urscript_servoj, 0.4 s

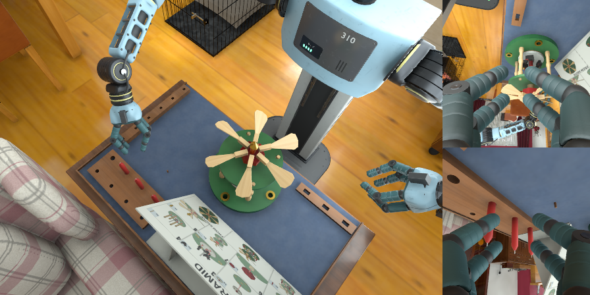R joints 98 55 -119 78 -50 41 38, 607 -263 102, 36 49 -80, -81 58 -1, 34, tips 19 -25 131, 19 25 131, -19 25 131, -19 -25 131. L joints 138 106 -117 125 -55 92 40, 330 287 266, 6 -62 -78, 99 15 -5, 17, tips 18 16 131, 19 -16 131, -19 -15 131, -19 16 131. Torso joints 677. Base. Camera 727 169 884, -34 -28 -90, -68 73 3
servoj([1.7191, 0.9569, -2.0708, 1.3672, -0.8756, 0.7242, 0.6676]) # right
rq_move(176) # right
set_thumb([0.019, -0.025, 0.131]) # right
set_index([0.019, 0.025, 0.131]) # right
set_middle([-0.019, 0.025, 0.131]) # right
set_ring([-0.019, -0.025, 0.131]) # right
servoj([2.4095, 1.8426, -2.0421, 2.1890, -0.9611, 1.6020, 0.7062]) # left
rq_move(217) # left
set_thumb([0.018, 0.016, 0.131]) # left
set_index([0.019, -0.016, 0.131]) # left
set_middle([-0.019, -0.015, 0.131]) # left
set_ring([-0.019, 0.016, 0.131]) # left
set_torso([0.677])
set_base([0.000, 0.000, 0.0000])

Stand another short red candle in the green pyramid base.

servoj([1.6163, 0.8790, -2.0392, 1.2162, -0.8252, 0.6145, 0.7067]) # right
set_thumb([0.019, -0.026, 0.131]) # right
set_index([0.019, 0.026, 0.131]) # right
set_middle([-0.019, 0.026, 0.132]) # right
servoj([2.4099, 1.8438, -2.0411, 2.1903, -0.9611, 1.6030, 0.7068]) # left
rq_move(218) # left
set_thumb([0.018, 0.017, 0.131]) # left
set_middle([-0.019, -0.016, 0.131]) # left
set_base([0.000, 0.000, 0.0001])
